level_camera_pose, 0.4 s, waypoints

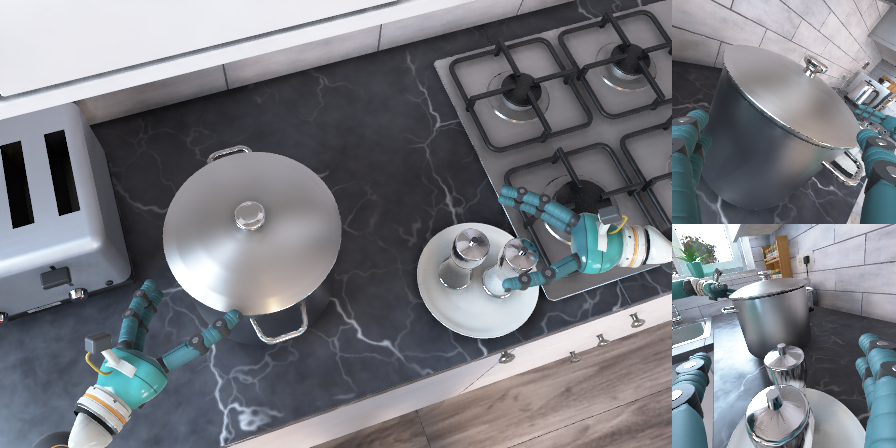R 277 848 358, -99 9 10, 11 12 99, 126, tips 0 -75 146, 12 74 147, -12 74 147. L -169 824 245, 49 21 84, 82 -45 -36, 126, tips 0 75 145, 12 -74 147, -12 -74 147. Camera 1015, 3 91 41, 100 -3 0
R569712339401509510511512599126t500500500i500500500m500500500 L458706311549521584582455464126t500500500i500500500m500500500

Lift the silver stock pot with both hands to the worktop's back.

R534703339404515524528533590126t500499500
